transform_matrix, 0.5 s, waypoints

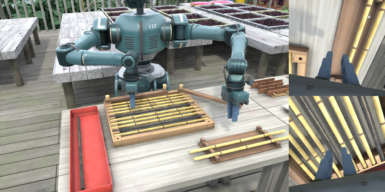R 439 -53 892, 0 0 -100, 100 -4 1, 19. L 588 347 898, 12 3 -99, 96 23 13, 19. Base. Camera 1347 -24 1429, -88 2 -48, 4 100 -2
right matrix: 0.037 0.999 0.005 0.439 0.999 -0.037 -0.005 -0.053 -0.005 0.005 -1.000 0.892; gripper: 0.019
left matrix: -0.231 0.965 0.125 0.588 0.973 0.228 0.033 0.347 0.004 0.129 -0.992 0.898; gripper: 0.019
base: 0.000 0.000 0.000

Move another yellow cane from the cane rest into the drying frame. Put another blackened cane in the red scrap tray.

right matrix: -0.227 0.974 0.003 0.411 0.974 0.227 0.003 -0.005 0.002 0.004 -1.000 0.878
left matrix: -0.235 0.960 0.154 0.632 0.972 0.232 0.039 0.392 0.001 0.159 -0.987 0.887
